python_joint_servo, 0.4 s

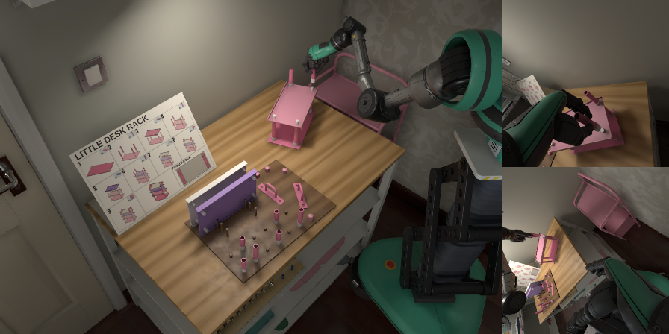R joints 8 55 -32 118 -81 56 -119, 306 -51 254, -49 86 -13, 64 26 -72, 96, tips 15 -12 123, 21 106 124, 4 106 125, -13 107 122, -28 104 102. L joints 27 26 -1 82 -15 -98 71, 505 490 211, 1 6 -100, -12 -99 -6, 7, tips 16 -38 123, 24 -60 125, 7 -61 125, -10 -42 56, -22 -42 51. Torso joints 381. Base. Camera -848 728 1152, 68 0 -74, 0 -100 -1
right.servo_j([0.145, 0.953, -0.556, 2.065, -1.412, 0.985, -2.085])
right.gripper.move(0.096)
right.move_thumb(0.015, -0.012, 0.123)
right.move_index(0.021, 0.106, 0.124)
right.move_middle(0.004, 0.106, 0.125)
right.move_ring(-0.013, 0.107, 0.122)
right.move_little(-0.028, 0.104, 0.102)
left.servo_j([0.473, 0.457, -0.020, 1.430, -0.265, -1.709, 1.239])
left.gripper.move(0.007)
left.move_thumb(0.016, -0.038, 0.123)
left.move_index(0.024, -0.060, 0.125)
left.move_middle(0.007, -0.061, 0.125)
left.move_ring(-0.010, -0.042, 0.056)
left.move_little(-0.022, -0.042, 0.051)
torso.move(0.381)
base.move(0.000, 0.000, 0.000)

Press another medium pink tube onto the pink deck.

right.servo_j([0.146, 0.952, -0.556, 2.063, -1.411, 0.986, -2.086])
left.servo_j([0.459, 0.448, -0.019, 1.414, -0.269, -1.678, 1.256])
left.gripper.move(0.000)
left.move_thumb(0.015, -0.048, 0.120)
left.move_index(0.023, -0.055, 0.124)
left.move_middle(0.006, -0.055, 0.122)
left.move_ring(-0.010, -0.043, 0.055)
left.move_little(-0.021, -0.041, 0.051)
